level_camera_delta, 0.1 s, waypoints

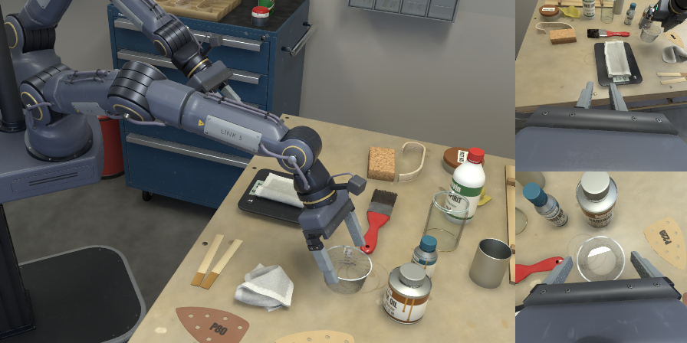R 191 697 766, 44 86 -27, -52 0 -85, 110. L -22 610 1154, 69 61 -39, -49 0 -87, 30. Camera 1657, 2 56 83, 100 -4 0

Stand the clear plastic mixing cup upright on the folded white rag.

R511524493500500500500 L500500500500500500500
